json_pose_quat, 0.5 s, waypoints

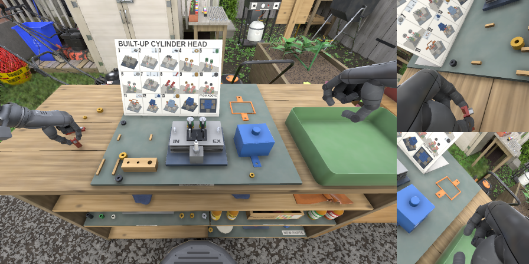R 369 -328 245, 0 -1 -100, 97 26 0, 16, tips 18 25 106, 17 68 108, 6 43 74, -10 40 66, -22 39 59. L 430 428 70, 2 1 -100, -72 69 -1, 3, tips 15 -35 124, 16 -60 125, 7 -45 63, -10 -42 56, -22 -41 51. Base. Head 0 45. Camera 71 -1 494, 68 0 -73, 0 -100 0
{"right": {"position": [0.369, -0.328, 0.245], "rotation": [0.002, 0.610, 0.793, -0.003], "gripper": 0.016, "thumb": [0.018, 0.025, 0.106], "index": [0.017, 0.068, 0.108], "middle": [0.006, 0.043, 0.074], "ring": [-0.010, 0.040, 0.066], "little": [-0.022, 0.039, 0.059]}, "left": {"position": [0.430, 0.428, 0.070], "rotation": [0.009, -0.393, 0.919, 0.000], "gripper": 0.003, "thumb": [0.015, -0.035, 0.124], "index": [0.016, -0.060, 0.125], "middle": [0.007, -0.045, 0.063], "ring": [-0.010, -0.042, 0.056], "little": [-0.022, -0.041, 0.051]}, "base": [0.000, 0.000, 0.000], "head": [0.001, 0.787]}

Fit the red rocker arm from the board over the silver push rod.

{"right": {"thumb": [0.018, 0.025, 0.107], "index": [0.018, 0.068, 0.108], "little": [-0.021, 0.039, 0.059]}, "left": {"position": [0.428, 0.432, 0.074], "rotation": [-0.171, -0.564, 0.799, -0.121], "gripper": 0.000, "thumb": [0.016, -0.049, 0.119], "index": [0.018, -0.047, 0.120], "ring": [-0.011, -0.042, 0.056], "little": [-0.021, -0.041, 0.051]}}
